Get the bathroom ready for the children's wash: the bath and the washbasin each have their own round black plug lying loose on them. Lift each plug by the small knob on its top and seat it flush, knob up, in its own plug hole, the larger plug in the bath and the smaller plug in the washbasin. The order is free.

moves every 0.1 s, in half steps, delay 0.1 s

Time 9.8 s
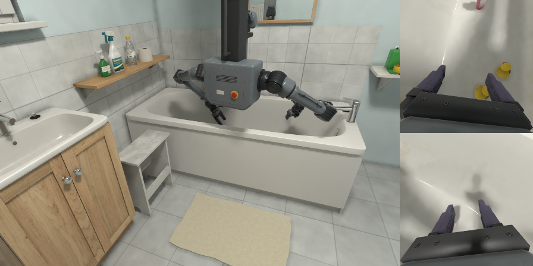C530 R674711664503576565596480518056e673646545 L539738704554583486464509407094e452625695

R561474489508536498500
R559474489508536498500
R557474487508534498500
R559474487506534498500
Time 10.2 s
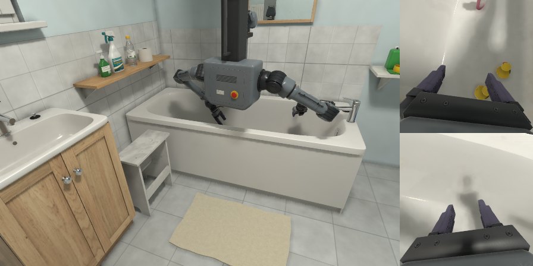C530 R687705662521572567597480491056e673643540 L539738704554583486464509407094e452625695

R559474487506534498500
R559474487508536498500
R559472485508536500500
R559472483508534500500
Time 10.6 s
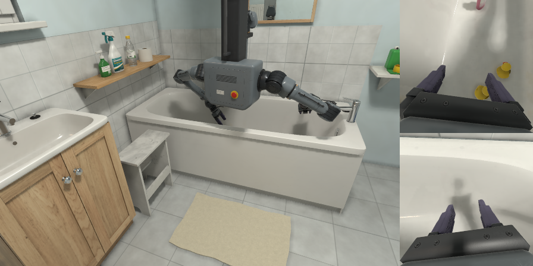C530 R700699659539568562591480464056e673642538 L539738704554583486464509407094e452625695

R559472483508534498500
R557474483506536498500
R557474483506536498500
R557472483508534498500
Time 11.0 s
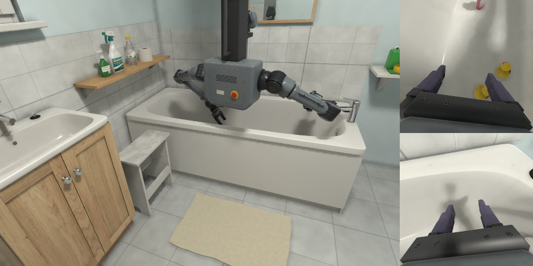C530 R713693655555564553578483440056e673642538 L539738703554583486464509407094e452625695

R555472480508534498500
R555474480506536498500
R555476480506536500500
R555474480508534500500e495516520
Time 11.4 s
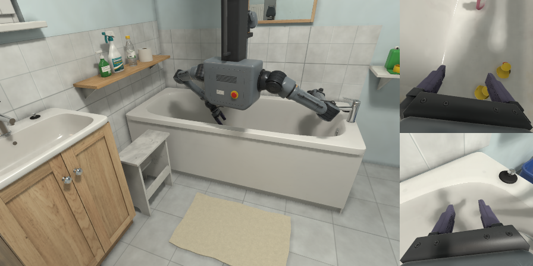C530 R726687651568561540559486420056e673643541 L539738703554583486464509407094e452625695

R555474478508534498500
R555476476506536498500
R555474476506536498500
R553476478508534498500
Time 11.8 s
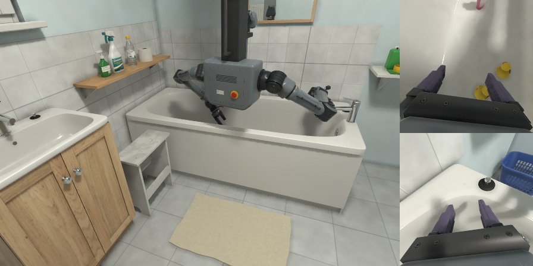C530 R738682646577559523535491407056e673646546 L539738703554583486464509407094e452625695

R553476478508534498500
R551478476506536498500
R549480476506534498500
R545482478506530498500
